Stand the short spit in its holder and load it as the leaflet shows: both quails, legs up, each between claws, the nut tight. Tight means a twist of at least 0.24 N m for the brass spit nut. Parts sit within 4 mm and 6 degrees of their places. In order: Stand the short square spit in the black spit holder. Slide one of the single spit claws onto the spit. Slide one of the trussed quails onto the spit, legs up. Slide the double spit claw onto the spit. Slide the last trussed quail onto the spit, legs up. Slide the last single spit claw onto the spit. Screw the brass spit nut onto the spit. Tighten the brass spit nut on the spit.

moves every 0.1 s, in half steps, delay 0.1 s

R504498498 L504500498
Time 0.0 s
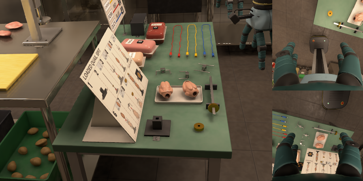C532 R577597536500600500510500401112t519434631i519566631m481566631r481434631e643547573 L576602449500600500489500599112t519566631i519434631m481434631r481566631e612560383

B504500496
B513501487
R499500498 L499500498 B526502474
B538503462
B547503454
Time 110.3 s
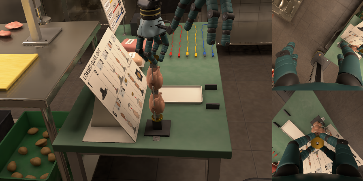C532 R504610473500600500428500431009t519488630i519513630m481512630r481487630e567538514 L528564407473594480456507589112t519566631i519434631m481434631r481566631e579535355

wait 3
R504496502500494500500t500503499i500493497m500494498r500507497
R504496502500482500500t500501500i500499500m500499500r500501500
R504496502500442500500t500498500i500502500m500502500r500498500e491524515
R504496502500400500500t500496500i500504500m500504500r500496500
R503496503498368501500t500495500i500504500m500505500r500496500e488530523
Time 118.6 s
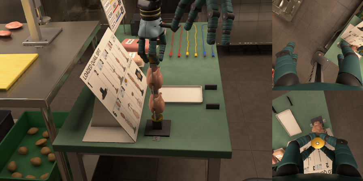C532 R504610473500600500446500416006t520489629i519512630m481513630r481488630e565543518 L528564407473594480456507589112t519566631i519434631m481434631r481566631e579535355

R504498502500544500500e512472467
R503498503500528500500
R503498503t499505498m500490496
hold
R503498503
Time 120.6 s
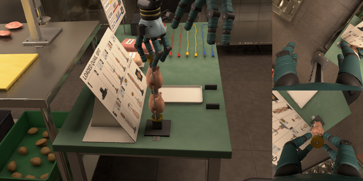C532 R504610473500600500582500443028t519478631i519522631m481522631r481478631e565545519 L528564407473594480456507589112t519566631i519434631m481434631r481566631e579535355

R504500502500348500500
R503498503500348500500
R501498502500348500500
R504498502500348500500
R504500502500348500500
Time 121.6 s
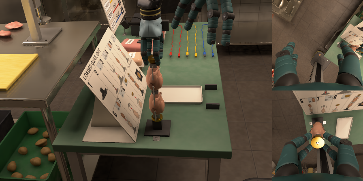C532 R504610473500600501511500599028t519478631i519522631m481522631r481478631e564549521 L528564407473594480456507589112t519566631i519434631m481434631r481566631e579535355

R503498503500350500500
R503498503500348500500
R503498503500348500500
R504500502500348500500e499504496
R504500502500348500500
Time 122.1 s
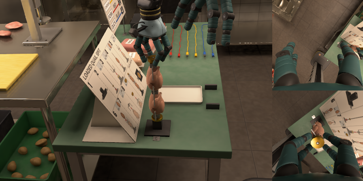C532 R504610473500600501418500557028t519478631i519522631m481522631r481478631e564550521 L528564407473594480456507589112t519566631i519434631m481434631r481566631e579535355

R504498502500348500500
R504498502500348500500
R504498502500360500500
R504500502500402500500
R504500502500446500500
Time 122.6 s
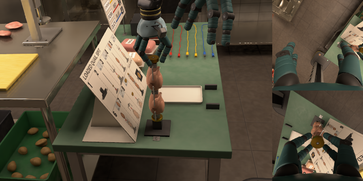C532 R504610473500600500410500457028t519478631i519522631m481522631r481478631e564551521 L528564407473594480456507589112t519566631i519434631m481434631r481566631e579535355

hold
hold
hold
R503498503500502500500t500501500i500499500m500498500r500501500
R503498503500504500500t500505500i500495500m500495500r500505500
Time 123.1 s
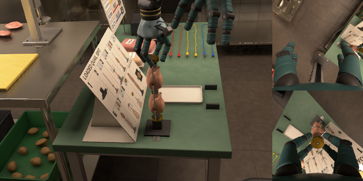C532 R504610473500600500417500444027t519478631i519522631m481522631r481478631e564551521 L528564407473594480456507589112t519566631i519434631m481434631r481566631e579535355

R504496502500506500500m500495500
R504496502500508500500t500505500i500495500m500495500r500505500
R504496502500512500500t500505500i500495500m500495500r500505500
R503498503500518500500t500502500i500498500m500498500r500502500
R503498503500530500500t500502499i500495498m500495498r500505498
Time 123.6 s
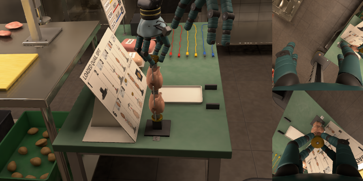C532 R504610473500600500414500449015t519485631i519516631m481516631r481484631e564551521 L528564407473594480456507589112t519566631i519434631m481434631r481566631e579535355

R504498502500566500500t500505498i500491496m500490496r500510496
R504498502500604500500t500508496i500487494m500486494r500514494
R504498502498634501500
R504498502498646501500t500508496i500488495m500487494r500513494
R504496502498648501500t500507498
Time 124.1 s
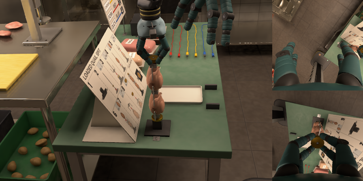C532 R504610473500600500400500506009t519487629i519513630m481513630r481487630e564551521 L528564407473594480456507589112t519566631i519434631m481434631r481566631e579535355

R504496502500650500500e502490490
R503496500500650500500
R503496500500650500500
R504496502500650500500
R504496502501650502500
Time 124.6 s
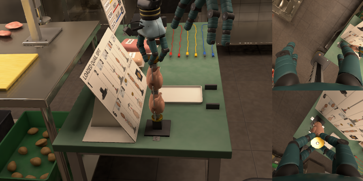C532 R504610473500600500457500590009t519488630i519513630m481513630r481487630e564549520 L528564407473594480456507589112t519566631i519434631m481434631r481566631e579535355

R504498502501650502500
R504498502501648502500
R504496502498648501500
R504496502498650501500
R504496502500650500500
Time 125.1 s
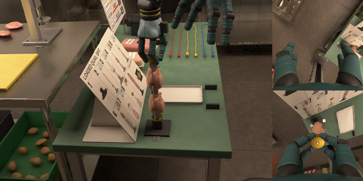C532 R504610473500600500558500582009t519488630i519513630m481513630r481487630e564548520 L528564407473594480456507589112t519566631i519434631m481434631r481566631e579535355

R504498502500650500500
R504498502500650500500
R504498502500650500500
R504496502500650500500e504490489
R504496502500650500500
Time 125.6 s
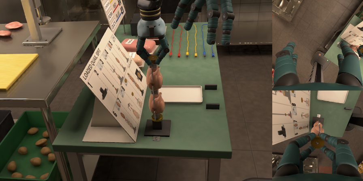C532 R504610473500600500599500489009t519488630i519513630m481513630r481487630e564547520 L528564407473594480456507589112t519566631i519434631m481434631r481566631e579535355

R504496502500650500500
R504498502500650500500
R504498502498648501500
R504498502498648501500
R504496502498648501500
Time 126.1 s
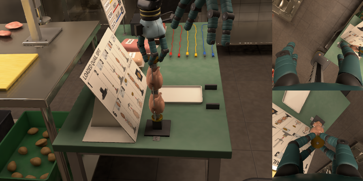C532 R504610473500600500528500404009t519488630i519513630m481513630r481487630e565544518 L528564407473594480456507589112t519566631i519434631m481434631r481566631e579535355

R504498502500646500500
R503498503500622500500
R504498502500594500500
R504496502498570501500
R504496502498562501500
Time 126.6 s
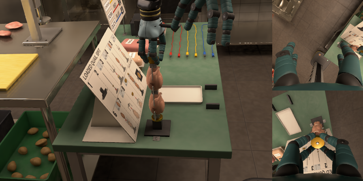C532 R504611473500600501453501412009t519488630i519513630m481513630r481487630e565543517 L528564407473594480456507589112t519566631i519434631m481434631r481566631e579535355

R504498502500556500500e513476474
R503498503500542500500e514472466
hold
R503496503
hold
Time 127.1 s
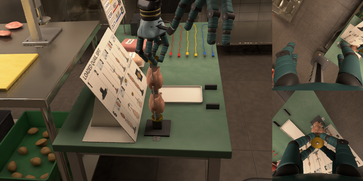C532 R504611473500600500428500430009t519488630i519513630m481512630r481487630e567539514 L528564407473594480456507589112t519566631i519434631m481434631r481566631e579535355

hold
hold
Rt499507497i501489496m501488495r501513495
hold
R504496502
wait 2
R504496502500494500500t500504498i501493497m501493497r501507497
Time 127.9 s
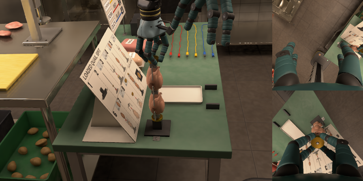C532 R504610473500600500428500431009t519488630i519513630m481513630r481487630e567539514 L528564407473594480456507589112t519566631i519434631m481434631r481566631e579535355

R504496502500482500500t500501500i500499500m500499500r500501500
R504496502500444500500t500498500i500502500m500502500r500498500e493522513
R504496502500404500500t500496500i500504500m500504500r500496500
R504496502500372500500t500494500i500506500m500506500r500495500e490532523
R503498503500360500500t499493501i500506500m500507500r500495500
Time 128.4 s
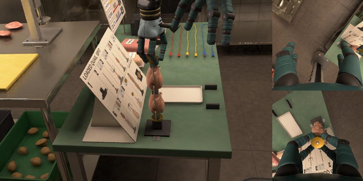C532 R504610473500600501456501410016t519485630i519517630m481516630r481483631e566540515 L528564407473594480456507589112t519566631i519434631m481434631r481566631e579535355

R504500502500356500500t499493501i500505500m500507500r500495500
R503500503500354500500t499496501i500502501m500503501r500497501
R504498502500354500500t500499500r500499500
R504498502500354500500
R504500502500354500500
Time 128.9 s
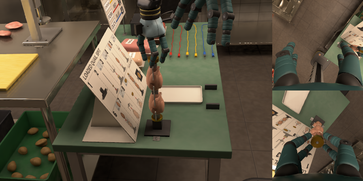C532 R504610473500600501563500422028t518478631i519522631m481522631r481478631e565545518 L528564407473594480456507589112t519566631i519434631m481434631r481566631e579535355

R504498502500354500500
R504500502500354500500
R504498502500354500500
R504498502500354500500
R503498503500354500500
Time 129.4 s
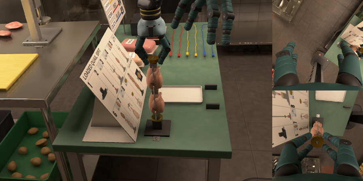C532 R504610473500600501600500504027t519478631i519521631m481522631r481478631e565546519 L528564407473594480456507589112t519566631i519434631m481434631r481566631e579535355

R503500503500354500500
R504500502500354500500
R504498502498354501500
R504498502498354501500
R504498502500354500500
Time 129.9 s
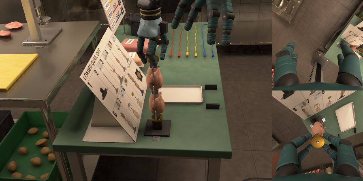C532 R504610473500600500547500588027t519478631i519521631m481522631r481478631e564548520 L528564407473594480456507589112t519566631i519434631m481434631r481566631e579535355

R503500503500354500500
R504500502500354500500
R503498503500354500500
R504498502500354500500
R504498502500354500500
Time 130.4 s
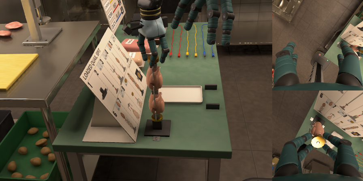C532 R504610473500600500447500585027t519478631i519521631m481522631r481478631e564550521 L528564407473594480456507589112t519566631i519434631m481434631r481566631e579535355

R504500502500354500500
R504500502500362500500
R503498503500400500500
R503498503500444500500
hold
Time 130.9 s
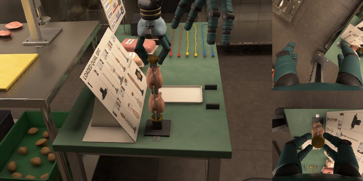C532 R504610473500600500400500510027t519478631i519521631m481522631r481478631e564551521 L528564407473594480456507589112t519566631i519434631m481434631r481566631e579535355

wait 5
R504500502
hold
hold
R503500503500502500500t500510500i500494499m500494499r500505500
R503500503500506500500m500494499
R501500502500508500500t500504500i500494500m500495500
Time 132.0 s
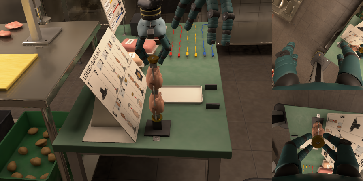C532 R504610473500600500400500505024t519480631i519521631m481521631r481479631e564551521 L528564407473594480456507589112t519566631i519434631m481434631r481566631e579535355

R501500502500512500500t500501500i500495500m500496500r500504500
R503500503500518500500t500499500i500496500m500501500r500504500
R504500502500532500500i500499500m500499500r500502500
R504500502498566501500t500510496i500487494m500485494r500513494e500492497
R504500502498602501500t500519491i500474486m500471486r500525487
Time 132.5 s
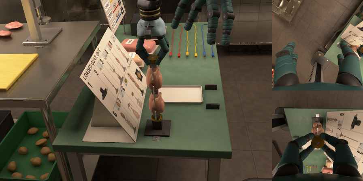C532 R503610473500600501401500516013t519485631i519514631m481517631r481485631e564551520 L528564407473594480456507589112t519566631i519434631m481434631r481566631e579535355

R503498503498628501500t500524487i500467479m500464478r500533480
R504498502500640500500m500467479
R504496502500644500500t499514493i500474483m500470482r500530482
R506496501500646500500t498508495i500477485m500473484r500528484
R504496502500646503500t498506497i500479487m500475486r500525486
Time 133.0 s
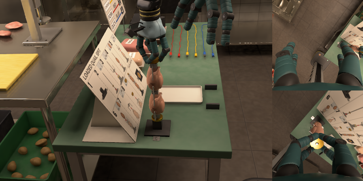C532 R503611473501600500446500584000t520497626i519508629m481512630r481487630e564550520 L528564407473594480456507589112t519566631i519434631m481434631r481566631e579535355

R504496502500646503500t498505498i500482489m500478488r500523488
R504496502500646503500t498504498i500483490m500479489r500522489
R503498500498646501500t498504498i500484491m500480490r500521490
R503498500500644500500t498503499i500485492m500481491r500520491
R504498502500644500500i500486492m500482491
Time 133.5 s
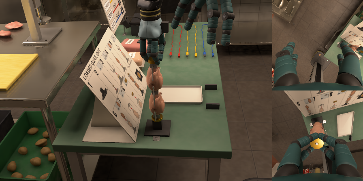C532 R503611473500600500554500584000t520496627i519508629m481513630r481486630e564548520 L528564407473594480456507589112t519566631i519434631m481434631r481566631e579535355

R504498502500644500500t498503499i500486493m500482492r500519492
R504498502500642500500i500487493m500483492
R503498503500624500500t498502499i500488494m500484493r500518492e501492489
R504498502500602500500m500485493r500517492
R503498503500586500500t498501499i500489494r500517493
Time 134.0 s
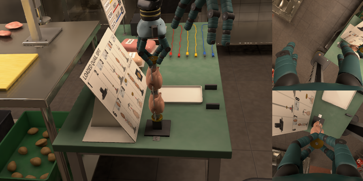C532 R504611473500600500600500503000t520495627i519508629m481513630r481485630e564547520 L528564407473594480456507589112t519566631i519434631m481434631r481566631e579535355

R504498502500578500500r500516493
R504498502500576500500t498503499i500488494m500484493r500517493
R503498503500576500500t498505498i500486493m500481491r500520491
R503496503500576500500t498506497i500484491m500479489r500522489
R503496503500576500500
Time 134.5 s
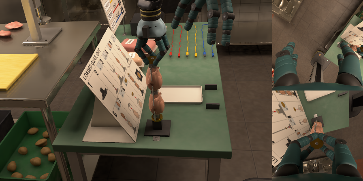C532 R504611473500600500589500454000t520495627i519508629m481513630r481486630e565546519 L528564407473594480456507589112t519566631i519434631m481434631r481566631e579535355

R503496503500576500500t498505498i500485492m500480490r500521490
R503496503500576500500m500481491r500520491
R503494503500576500500
R503494503500574500500
R503494503500562500500t498504498i500486493m500482491r500519491
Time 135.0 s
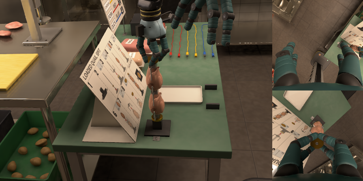C532 R504611473500600500549500413000t520494627i519507629m481513630r481487630e565545519 L528564407473594480456507589112t519566631i519434631m481434631r481566631e579535355

R503494503500546500500i500487493r500517492
R501494502500534500500t498506498i500486493m500481492r500518492
R504498502500500500500m500482492
hold
hold
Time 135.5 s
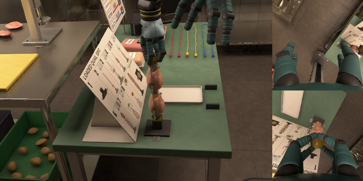C532 R504611473500600500528501404000t520494628i519508629m481512630r481487630e565545519 L528564407473594480456507589112t519566631i519434631m481434631r481566631e579535355

Rm500482492r500518492
hold
hold
R503498503500494500500t498504499i500489495m500486494r500515494
R503498503500484500500t498503499i500491496m500488495r500512495
R503498503500476500500t498502500i500492497m500490496r500511496
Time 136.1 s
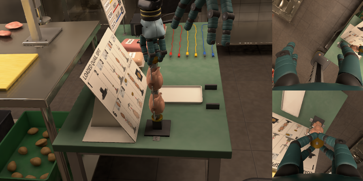C532 R504611473500600500531501405000t521494628i519508629m481512630r481487630e565545519 L528564407473594480456507589112t519566631i519434631m481434631r481566631e579535355

R504496502500472500500t498501500i500494498m500491497r500510497
R504496502500476500500t498500500i500495498m500492497r500509497
Rt498499501i500496499m500494498r500507498
Rt498498501i500498499m500495498r500506498
R504498502498498501500t498498501i500499499m500497499r500505498
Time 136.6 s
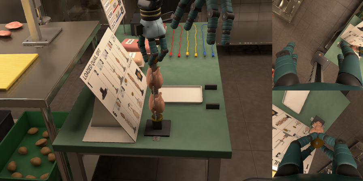C532 R504610473500600501547501411000t521493629i519509630m481513631r481486631e565545519 L528564407473594480456507589112t519566631i519434631m481434631r481566631e579535355

Rt498497501i500500499m500497499r500504498
Ri500501500m500498499
Rr500504498
hold
Rt499497501
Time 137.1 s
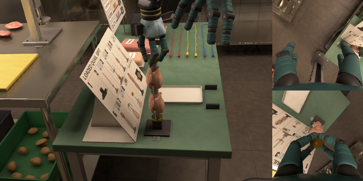C532 R504610473500600500547500412001t520492629i519510630m481513631r481484632e565545519 L528564407473594480456507589112t519566631i519434631m481434631r481566631e579535355

Rt499494502i500503501m500501500r500502499
Rt499488502i500509501m500506501r500497500
Rt499486502i500513501m500509501r500494500
Rt499488500m500508500r500494499
Rt499492500r500495499
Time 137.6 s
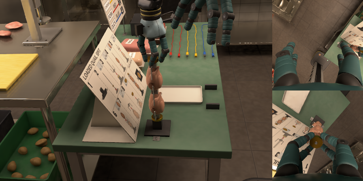C532 R504610473500600500547500412018t520482631i519517631m481517631r481481632e565545519 L528564407473594480456507589112t519566631i519434631m481434631r481566631e579535355

Rt499498500r500498500
hold
Rm500501500
hold
hold
